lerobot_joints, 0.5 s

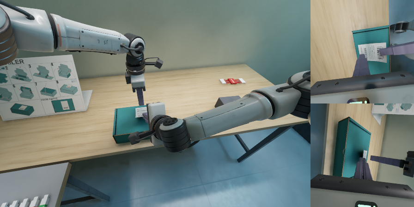R joints 87 19 -108 122 -156 72 14, 475 48 902, 70 34 -63, 63 11 77, 0. L joints 110 9 -127 68 -56 68 -34, 552 75 905, 0 -2 -100, -98 -18 1, 0. Torso joints 342. Base. Head 1 46. Camera 150 1 1313, 70 1 -72, 2 -100 0
{"right_j1.pos": 86.5, "right_j2.pos": 19.2, "right_j3.pos": -107.8, "right_j4.pos": 121.6, "right_j5.pos": -156.3, "right_j6.pos": 72.4, "right_j7.pos": 14.3, "right_grip.pos": 0, "left_j1.pos": 110.1, "left_j2.pos": 8.8, "left_j3.pos": -127.4, "left_j4.pos": 68.0, "left_j5.pos": -55.7, "left_j6.pos": 68.0, "left_j7.pos": -33.9, "left_grip.pos": 0, "t1.pos": 342.3, "forward.pos": 0.0, "left.pos": 0.0, "turn_left.pos": 0.0, "pan.pos": 1.1, "tilt.pos": 45.9}

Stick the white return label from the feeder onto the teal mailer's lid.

{"right_j1.pos": 83.0, "right_j2.pos": 18.7, "right_j3.pos": -110.1, "right_j4.pos": 121.5, "right_j5.pos": -161.1, "right_j6.pos": 73.2, "right_j7.pos": 16.2, "right_grip.pos": 0, "left_j1.pos": 105.6, "left_j2.pos": 8.0, "left_j3.pos": -125.8, "left_j4.pos": 68.7, "left_j5.pos": -61.1, "left_j6.pos": 66.4, "left_j7.pos": -30.1, "left_grip.pos": 0, "t1.pos": 344.8, "forward.pos": 0.0, "left.pos": 0.1, "turn_left.pos": 0.0, "pan.pos": 1.2, "tilt.pos": 45.8}
